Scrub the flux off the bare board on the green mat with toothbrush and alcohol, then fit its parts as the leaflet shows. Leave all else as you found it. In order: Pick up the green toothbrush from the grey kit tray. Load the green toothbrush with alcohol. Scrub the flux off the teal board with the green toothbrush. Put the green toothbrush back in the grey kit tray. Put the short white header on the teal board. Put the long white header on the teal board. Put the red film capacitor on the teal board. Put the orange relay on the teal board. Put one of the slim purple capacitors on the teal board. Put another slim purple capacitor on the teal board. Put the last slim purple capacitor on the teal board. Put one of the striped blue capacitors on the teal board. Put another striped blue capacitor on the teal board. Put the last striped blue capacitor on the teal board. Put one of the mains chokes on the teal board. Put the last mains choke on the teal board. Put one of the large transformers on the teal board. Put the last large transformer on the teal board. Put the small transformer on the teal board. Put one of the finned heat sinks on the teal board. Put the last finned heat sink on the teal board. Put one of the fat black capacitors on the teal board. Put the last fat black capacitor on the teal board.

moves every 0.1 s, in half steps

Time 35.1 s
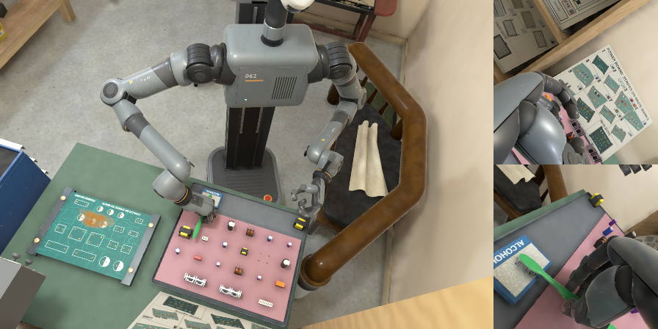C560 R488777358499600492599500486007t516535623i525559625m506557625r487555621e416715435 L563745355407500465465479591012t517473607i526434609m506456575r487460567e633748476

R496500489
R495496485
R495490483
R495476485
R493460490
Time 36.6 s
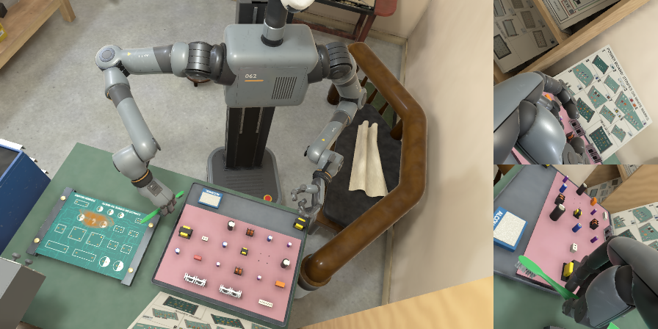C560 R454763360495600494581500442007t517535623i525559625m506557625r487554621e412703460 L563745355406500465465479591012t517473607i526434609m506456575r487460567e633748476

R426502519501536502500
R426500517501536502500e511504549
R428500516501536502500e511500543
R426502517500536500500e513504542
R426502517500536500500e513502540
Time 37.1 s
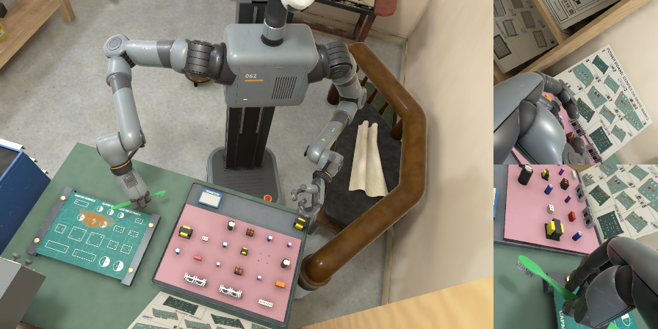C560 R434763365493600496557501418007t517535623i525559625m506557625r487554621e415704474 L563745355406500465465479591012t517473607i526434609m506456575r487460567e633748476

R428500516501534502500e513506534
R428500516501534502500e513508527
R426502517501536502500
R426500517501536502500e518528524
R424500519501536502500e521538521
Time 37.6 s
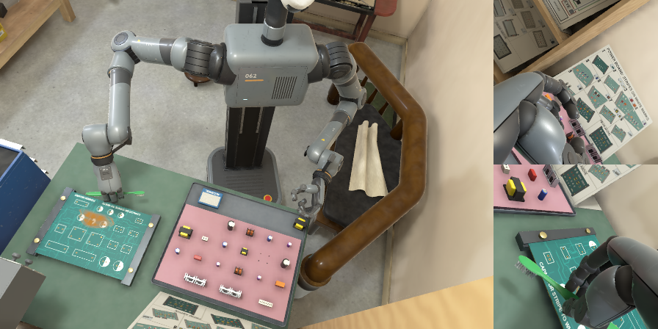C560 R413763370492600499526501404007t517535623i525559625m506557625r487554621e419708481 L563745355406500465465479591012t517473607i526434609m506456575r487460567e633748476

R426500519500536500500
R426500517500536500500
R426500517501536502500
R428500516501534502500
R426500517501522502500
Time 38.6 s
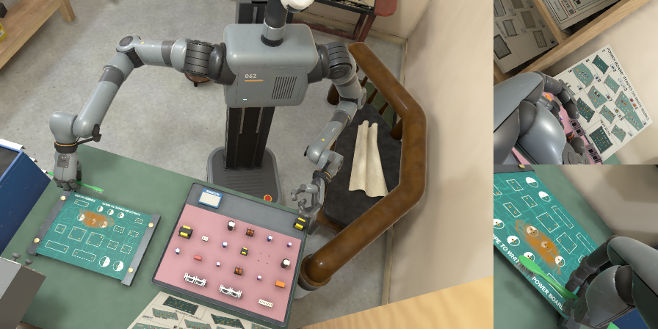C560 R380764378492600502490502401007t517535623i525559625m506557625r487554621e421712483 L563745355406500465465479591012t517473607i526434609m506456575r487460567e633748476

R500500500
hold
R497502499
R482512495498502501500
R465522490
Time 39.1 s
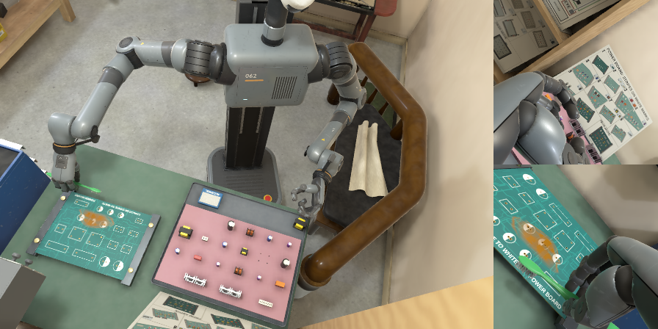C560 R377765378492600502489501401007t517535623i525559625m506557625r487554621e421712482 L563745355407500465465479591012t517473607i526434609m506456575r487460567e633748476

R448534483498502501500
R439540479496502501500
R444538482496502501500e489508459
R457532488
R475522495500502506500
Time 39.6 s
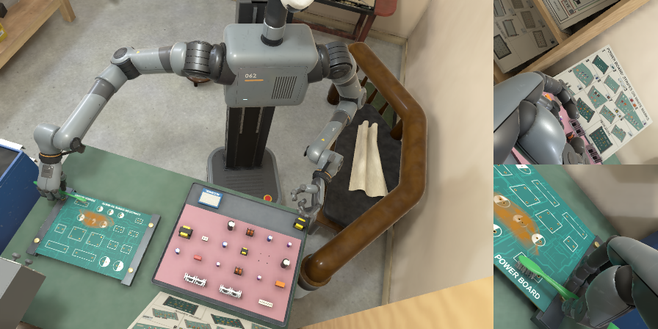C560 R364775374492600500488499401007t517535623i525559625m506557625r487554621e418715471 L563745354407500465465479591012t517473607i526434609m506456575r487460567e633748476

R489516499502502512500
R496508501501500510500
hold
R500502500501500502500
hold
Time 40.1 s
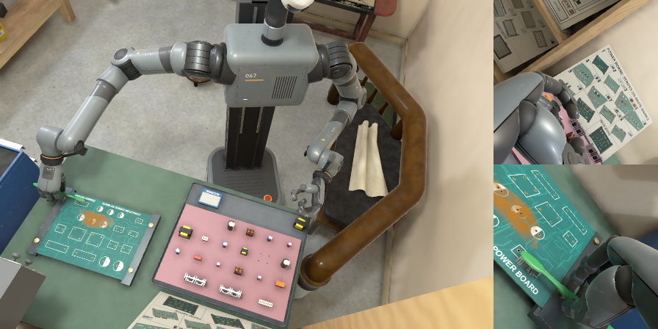C560 R363776374486599501487499401007t517535623i525559625m506557625r487555621e418715471 L563745355407500465465479591012t517473607i526434609m506456575r487460567e633748476

hold
R477500507
R456498514500500500500
R461492510498500494500
R486488502497500490500
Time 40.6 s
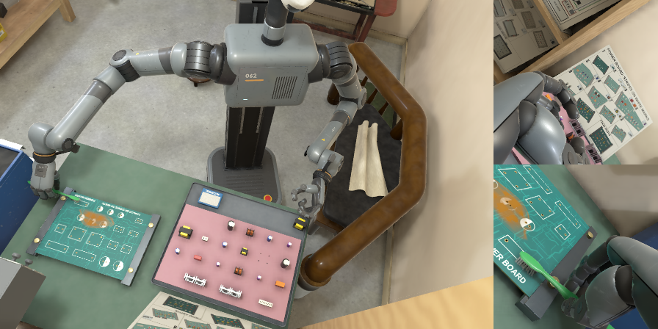C560 R358775375490600500488499401007t518535623i525560625m506557625r487554621e417715469 L563745354407500464465479591012t517473607i526434609m506456575r487460567e633748476

R527488485498500494500
R567494466
R593500454e502500512
R598500453
R598500453
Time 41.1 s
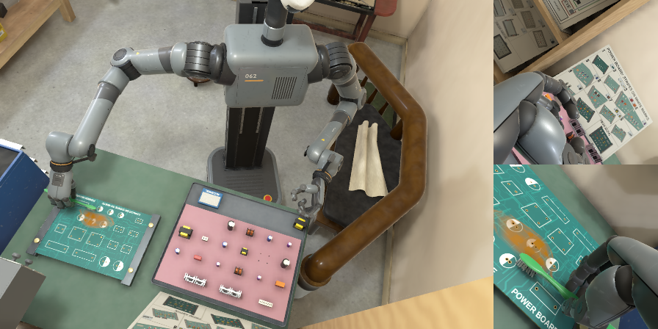C560 R377774365491600500487499401007t517535623i525559625m506557624r487554621e418715471 L563745354406500465465479591012t517473607i526434609m506456575r487460567e633748476

R598500453
R596502453
R589502455
R554506473502500506500
R508510493504500511500
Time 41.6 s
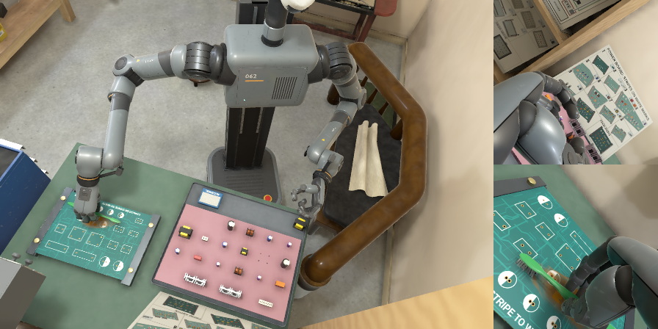C560 R397775355488599501487500401007t517535623i525559625m506557624r487554621e419720467 L563745354407500464465479591012t517473607i526434609m506456575r487460567e633748476

R458508513502500508500
R420504525
R402502529
R401500527
R403500526
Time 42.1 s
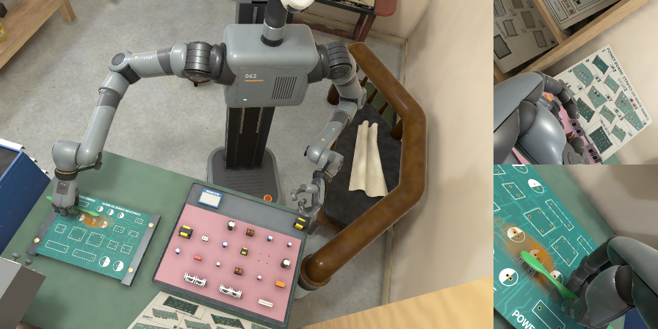C560 R375776362487599502487500401007t517535623i525559625m506557625r487554621e417716467 L563745355407500465465479591012t517473607i526434609m506456575r487460567e633748476

R404500528
R402500529
R408500527
R438494517499500496500
R478488505497500490500
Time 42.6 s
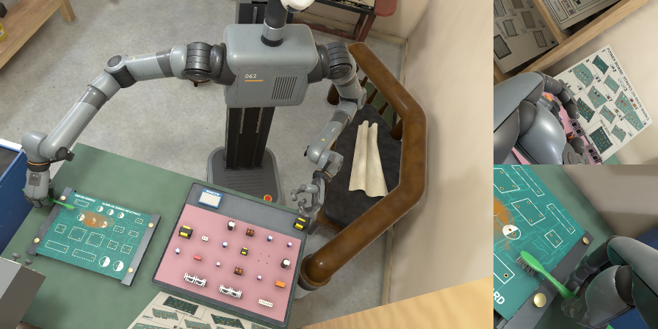C560 R355776367490600500488499401007t518535623i525560625m506557624r487554621e415714461 L563745354407500464465479591012t517473607i526434609m506456575r487460567e633748476

R527488485498500494500e496490501
R567494466
R591500455
R598502453
R598500453
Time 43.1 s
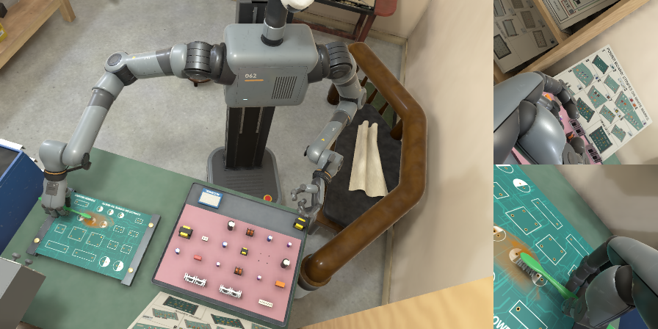C560 R374775358491600500487499401007t518535623i525560625m506557624r487554621e415713462 L563745355406500465465479591012t517473607i526434609m506456575r487460567e633748476

R594500454
R594500454
R587502458
R552506473502500506500t502528487m500492496
R508510493502500514500
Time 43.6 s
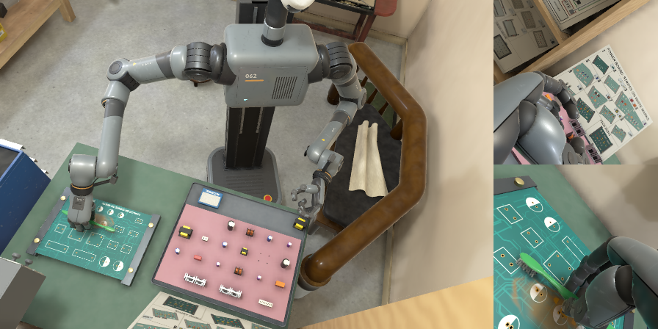C560 R394775347488599501487500401007t517535623i525559625m506557624r487554621e416717459 L563745354407500464465479591012t517473607i526434609m506456575r487460567e633748476

R463508509
R431504521
R415502524
R414502525
R415500524
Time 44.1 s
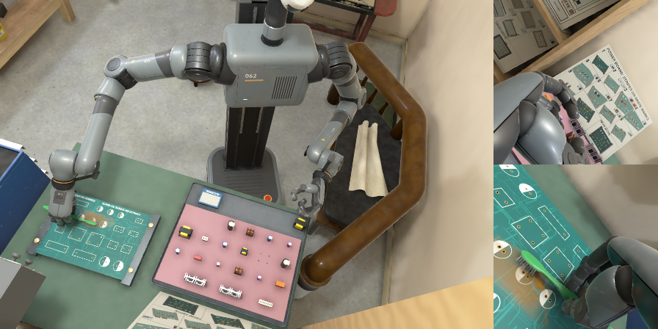C560 R375776353486599501488499401007t517535623i525559625m506557625r487554621e415714459 L563745355407500465465479591012t517473607i526434609m506456575r487460567e633748476

R417498524
R417500524
R421500523
R444492515500500494500
R476488512498500488500
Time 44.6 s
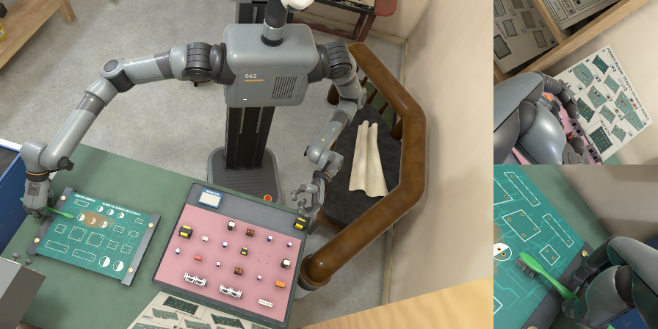C560 R356775359489599501488499401007t517535623i525559625m506557624r487554621e414712454 L563745355407500465465479591012t517473607i526434609m506456575r487460567e633748476

R507492529498500492500
R526496555
R535500571
R534500567e512486578
R519506540502500506500
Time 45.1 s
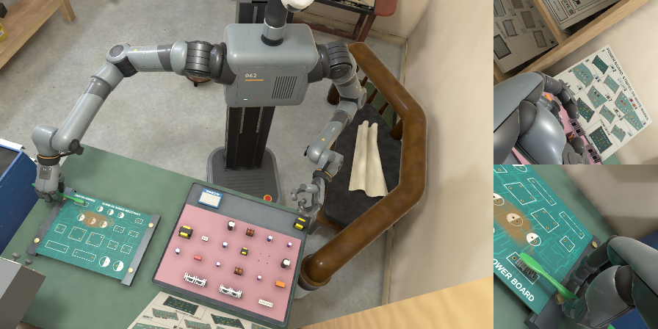C560 R363775373490600500487499401007t517535623i525559625m506557624r487554621e416710470 L563745355406500465466479591012t517473607i526434609m506456575r487460567e633748476

R500510513504500513500
R476510505
R459504511
R462494512498500494500
R484488503496500487500
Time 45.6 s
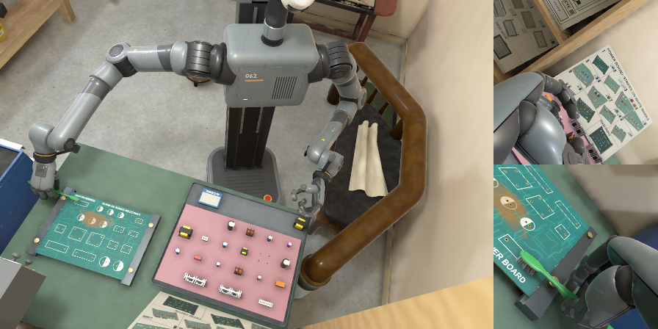C560 R358775375489599500488499401007t518535623i525560625m506557625r487554621e415710469 L563745355407500464465479591012t517473607i526434609m506456575r487460567e633748476

R527490485
R566496465t501528488
R593500454
R598500453
R598500453e499502498
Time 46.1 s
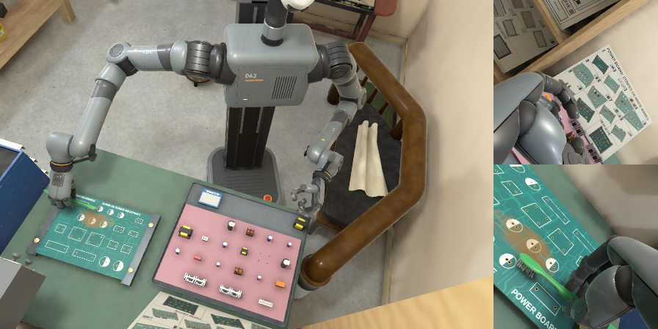C560 R377775365491600500487499401007t517534623i525559625m506557624r487554621e416710471 L563745355406500465465479591012t517473607i526434609m506456575r487460567e633748476

R591500457499500498500
R557500474
hold
R502500499
hold
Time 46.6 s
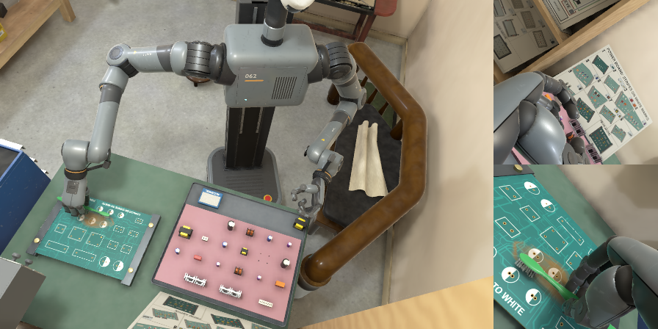C560 R387775360492600500487499401007t517534623i525559625m506557624r487554621e416711470 L563745355406500465465479591012t517473607i526434609m506456575r487460567e633748476

R505500496
R538500482
R569502466501500502500
R552506473503500510500
R512510492505500515500
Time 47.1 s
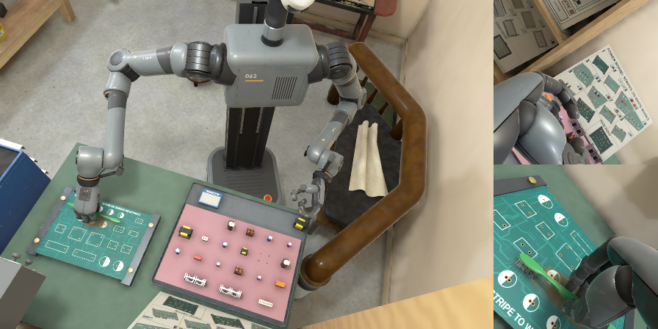C560 R397776355487599501487500401007t517534623i525559625m506557624r487554621e416714467 L563745354407500464465479591012t517473607i526434609m506456575r487460567e633748476

R460508513
R420504525501500504500
R402502529
R401500527
R403500526
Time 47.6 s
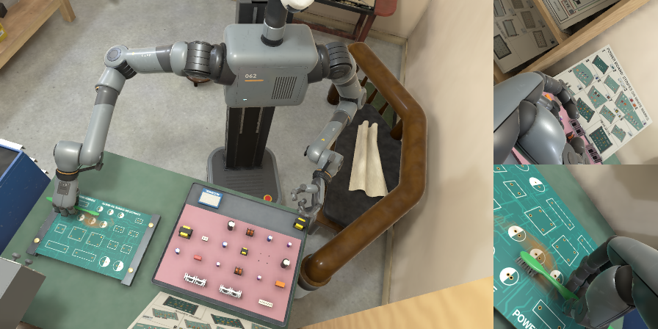C560 R375776362485599502487500401007t516534623i525559625m506557625r487555621e415710467 L563745355407500465465479591012t517473607i526434609m506456575r487460567e633748476

R404500528
R404500528
R409498524500500500500
R436494518498500492500
R476488505496500487500
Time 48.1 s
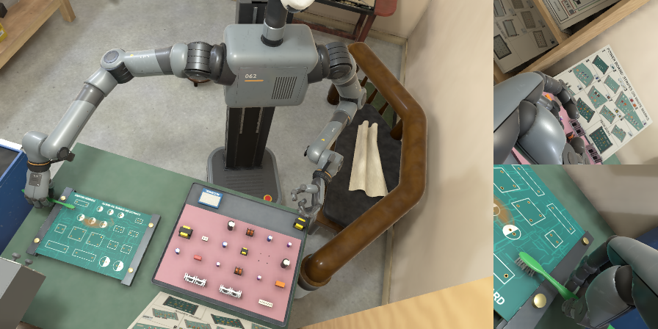C560 R355776367490599500488499401007t517535623i525559625m506557625r487555621e413708461 L563745354407500464465479591012t517473607i526434609m506456575r487460567e633748476

R525488486498500492500e498492501
R567494466e497484511
R593500456
R598500453
R598500453
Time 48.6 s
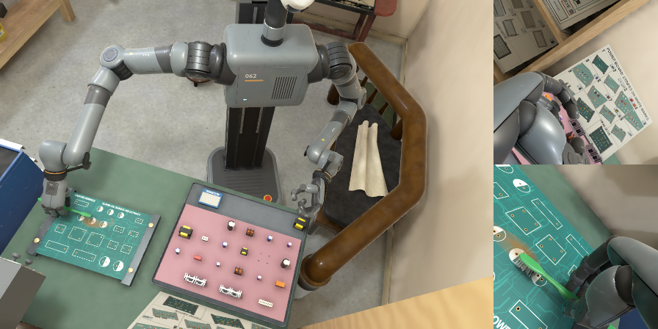C560 R374774358491600500487499401007t517534623i525559625m506557625r487554621e413706462 L563745355406500465465479591012t517473607i526434609m506456575r487460567e633748476

R594502454
R594502454
R587502456
R554506473500500508500
R511510495503500516500
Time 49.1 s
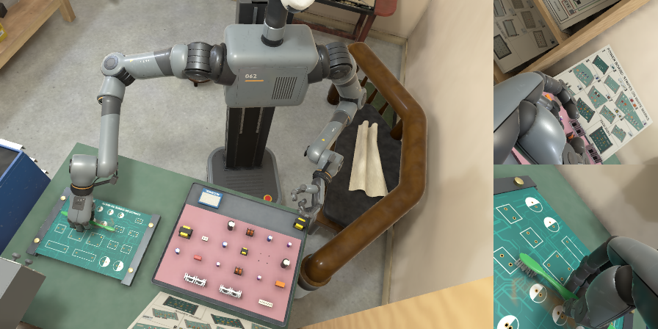C560 R394776347487599501487499401007t517534623i525559625m506557625r487554621e414710459 L563745354407500464465479591012t517473607i526434609m506456575r487460567e633748476

R466508511504500511500
R429504522
R415502524
R415500524t504528488r500494497
R415500524
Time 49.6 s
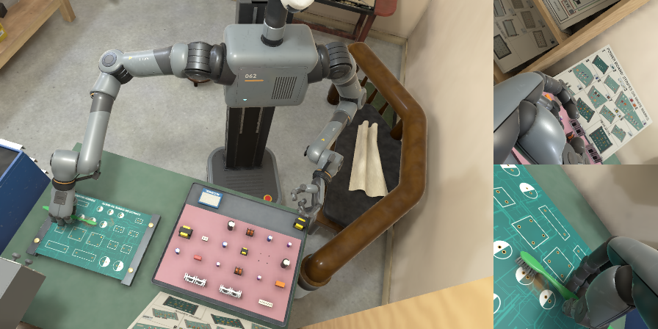C560 R375776353484599502487500401007t517534623i525559625m506557625r487555621e413707458 L563745355406500465465479591012t517473607i526434609m506456575r487460567e633748476

R415500524
R415500522
R421500521
R444494515498500492500
R474488512495500485500
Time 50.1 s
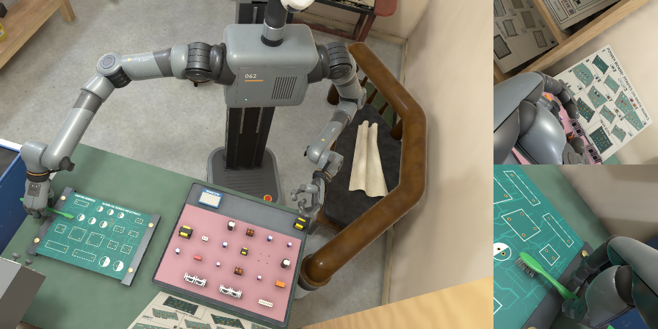C560 R356775359489599500487499401007t517534623i525559625m506557624r487554621e412707454 L563745354407500465465479591012t517473607i526434609m506456575r487460567e633748476

R508490531
R528496556e499478563
R534498569500500500500
R533500565500500500500
R519508540503500510500
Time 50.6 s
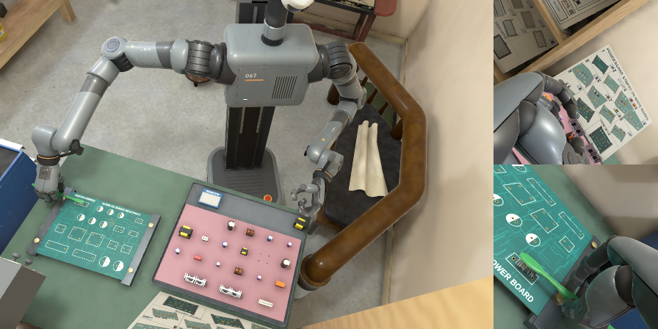C560 R363775373490600500487498401007t517534623i525559625m506557624r487554620e414703469 L563745355406500465465479591012t517473607i526434609m506456575r487460567e633748476

R502512514505500515500
R478508505504500511500
R459502511503500503500
R460496513500500492500
R482490503495500483500e498502486
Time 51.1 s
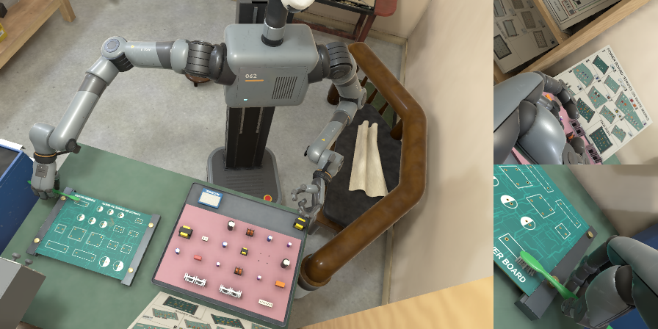C560 R358775375488599501488499401007t518534623i525559625m506557624r487554621e413703469 L563745355407500464465479591012t517473607i526434609m506456575r487460567e633748476

R524490484
R567496466499500496500t501528488m500493497r500497498
R595500456
R600498452
R598500453
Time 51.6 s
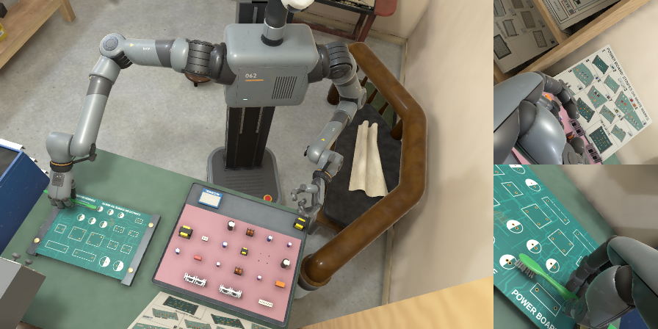C560 R377774365492600500487499401007t517534623i525559625m506557625r487555620e413700469 L563745355406500465465479591012t517473607i526434609m506456575r487460567e633748476

R589502455
R556500472
R520500492
hold
hold
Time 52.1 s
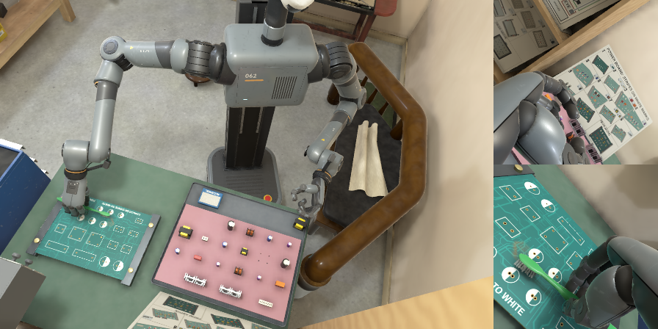C560 R387775360492600500487499401007t517534623i525559625m506557625r487555620e413702468 L563745355406500465465479591012t517473607i526434609m506456575r487460567e633748476

R540500481t503528488i499482492m500492496r500497499
R573502465501500502500
R556506472504500511500
R512510492505500517500
R459508511504500513500e497490499
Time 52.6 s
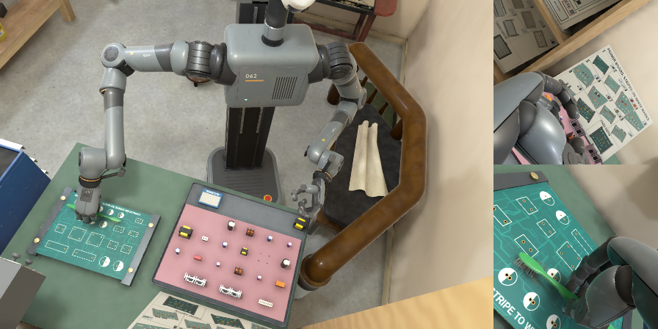C560 R396776355484599502487500401007t517534623i525559624m506557625r487556621e413706465 L563745354407500464465479591012t517473607i526434609m506456575r487460567e633748476

R421504523e494474502
R404500528e494470502
R402500529e496472499
R401500527e495472491
R404500528
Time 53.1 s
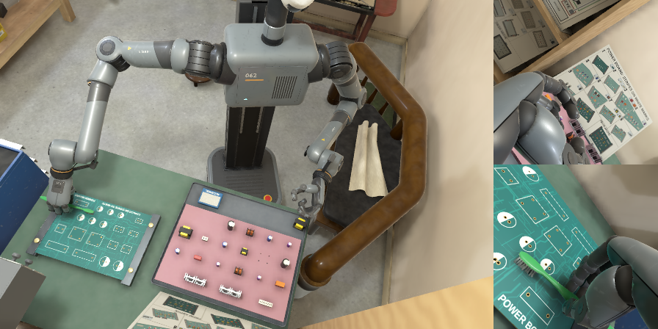C560 R370776363483599503488500401007t516534623i525559624m506557625r487556621e412699464 L563745355407500465465479591012t517473607i526434609m506456575r487460567e633747476

R406498527
R409498524499500498500
R435492518497500490500
R475488506495500485500
R525488486497500490500
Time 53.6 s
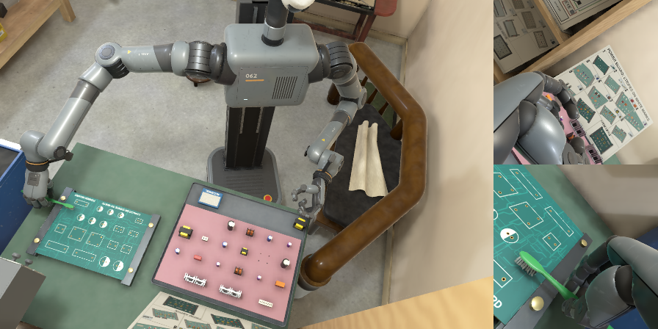C560 R355774366491600500487499401007t517534623i525559624m506557625r487555621e411701459 L563745354407500464465479591012t517473607i526434609m506456575r487460567e633747476

R568498468
R593500456e494468502
R598500453500500500500e494472494
R598500453 Le502500499
R596500453
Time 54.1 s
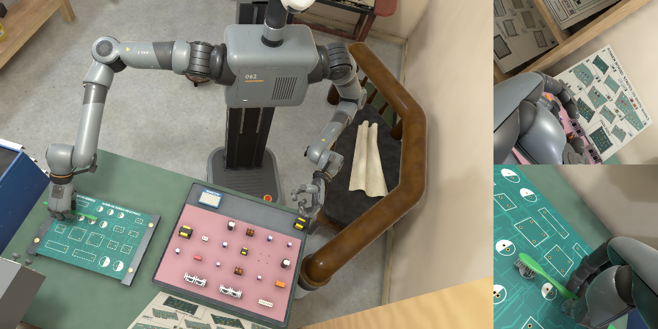C560 R379774355491600500487499401007t517534623i525559624m506557625r487555621e411695459 L563745354406500465465479591012t517473607i526434609m506456575r487460567e633748476

R594502454
R587504458500500500500
R554506473503500510500
R512510492503500518500
R466508511502500514500
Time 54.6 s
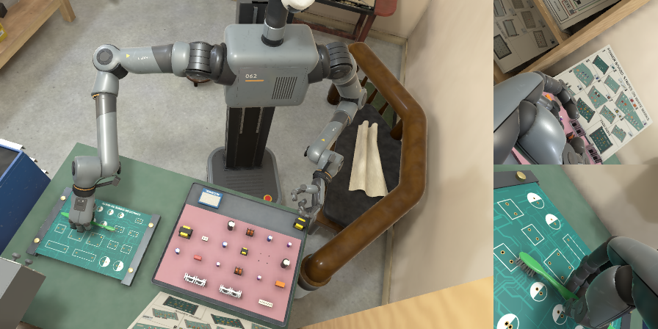C560 R393776348483599502488500401007t517534623i525559624m506557625r487556621e411699456 L563745354407500464465479591012t517473607i526434609m506456575r487460567e633748476

R431504521
R415502524
R415500524
R415500524
R415498522
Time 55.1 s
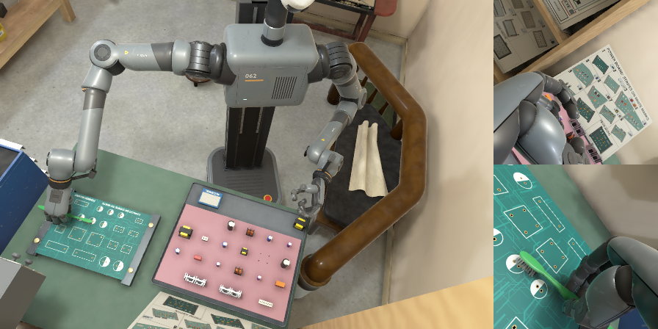C560 R371776355483598502487500401007t516534623i525559624m506558625r487556621e410694455 L563745355406500465465479591012t517473607i526434609m506456575r487460567e633748476

R415498522
R419498523500500500500
R443494518499500490500
R471484509497500482500
R499470509498500486500
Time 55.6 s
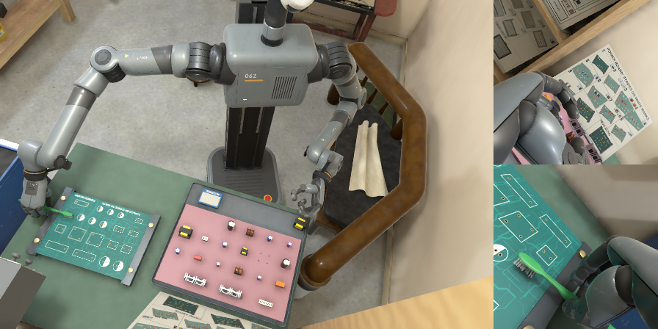C560 R356774359491600500487499401007t516534623i525559624m506557625r487556621e410698451 L563745354406500465465479591012t517473607i526434609m506456575r487460567e633748476

R518462517501498496500
R545460536503498501500t504528488m500491496e501468563
R565464553504498501500e510488591
R573470565e520520605
R571478566502498499500e529542598
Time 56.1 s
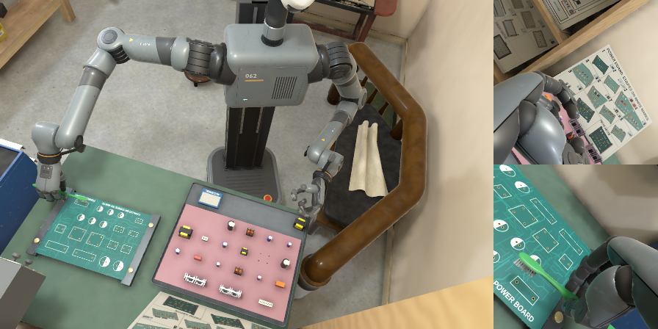C560 R371765371491600502489501401007t517534623i525559624m506557625r487555621e412695470 L563745355406500465465479591012t517473607i526434609m506456575r487460567e633748476

R562486558e534554582
R549492543502500499500e532554557
R528496523e522538531
R511500507
R502502499
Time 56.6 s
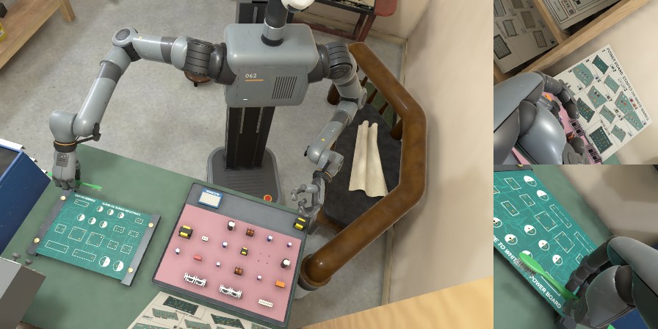C560 R379763379491600503489502401007t517534623i525559624m506557625r487555621e419705483 L563745355406500465465479591012t517473607i526434609m506456575r487460567e633748476

hold
hold
hold
R508480498501498497500e502510499 Lt500504500i501496500
R515460495501498491500e503518495
R528452489500496481500e498512488
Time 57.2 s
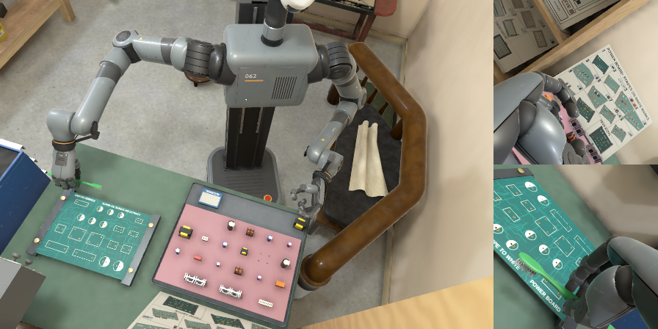C560 R381759378494600503490503401007t517534623i525559624m506557625r487555621e419707483 L563745355407500465465479591016t517476607i526431609m506456575r487460567e633748476

R541450485501492470500
R557454480501492464500
R571458474501492464500
R583462470504492465500
R589464470502492466500
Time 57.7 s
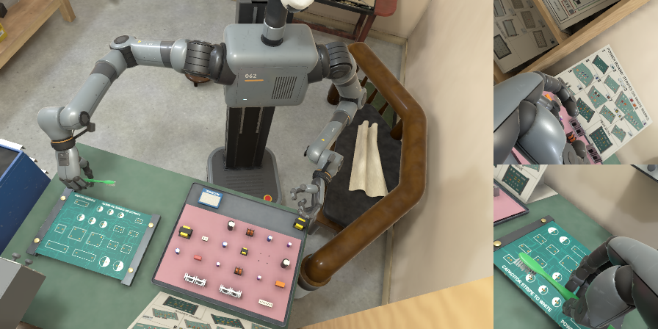C560 R398747372524597505498506400007t517534623i525559624m506557625r487555621e417707477 L563745355407500465465479591018t517477607i526430609m506456575r487460567e633748476

R593470469501492468500e493502477
R595476470501492470500e493502477
R597478470501494470500e494506475
R597480470501494470500e495506478
R599482469502494472500
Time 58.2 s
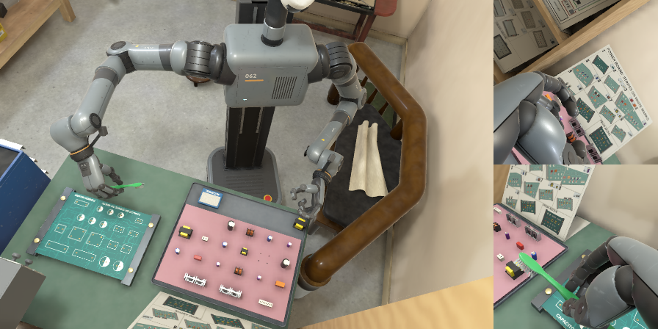C560 R425740364550586509507506400007t517534623i525559624m506557625r487555621e415708471 L563745355407500464465479591018t517477607i526430609m506456575r487460567e633748476

R598486471500494475500
R598486471500494475500
R600488471500494475500
R600490473500494475500
R600490473500496475500t505528488i499483493m500490495r500497499e499510469
